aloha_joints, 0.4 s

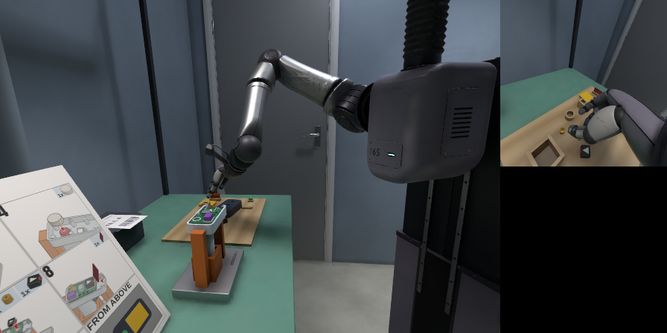R joints 136 39 14 127 55 72 15, 465 -293 107, 57 -5 -82, -10 -100 0, 14, tips 12 21 104, 12 59 107, 5 36 63, -8 34 55. Torso joints 809. Base. Camera 499 407 329, -22 -95 -21, -97 23 -4
[2.374, 0.672, 0.245, 2.216, 0.967, 1.259, 0.254, 0.17, 0.012, 0.021, 0.104, 0.012, 0.059, 0.107, 0.005, 0.036, 0.063, -0.008, 0.034, 0.055, 0.809, 0.000, 0.000, 0.000]

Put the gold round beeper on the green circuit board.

[2.148, 0.633, 0.268, 2.079, 0.891, 1.229, 0.361, 0.17, 0.013, 0.022, 0.104, 0.010, 0.059, 0.107, 0.005, 0.036, 0.063, -0.008, 0.034, 0.055, 0.809, 0.000, 0.000, 0.000]
